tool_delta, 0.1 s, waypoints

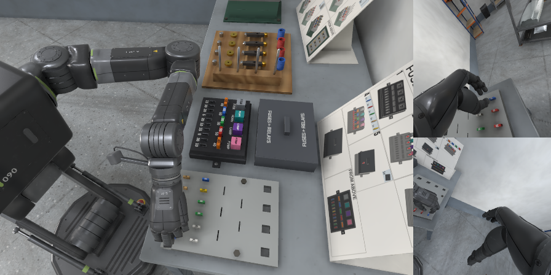R -283 334 25, 0 100 0, 90 0 -43, 96, tips 15 -12 123, 21 106 124, 4 106 125, -13 107 122, -28 104 102. L -125 595 180, 0 100 -6, -1 6 100, 13, tips 15 -33 124, 24 -61 126, 6 -61 125, -9 -40 66, -21 -39 59. Base. Camera 655, -5 81 59, 100 6 0

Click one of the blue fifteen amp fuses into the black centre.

R501499500500500500500 L500498526501501521501t500501500i500500500m500500500r500501499l500500500 B500500500
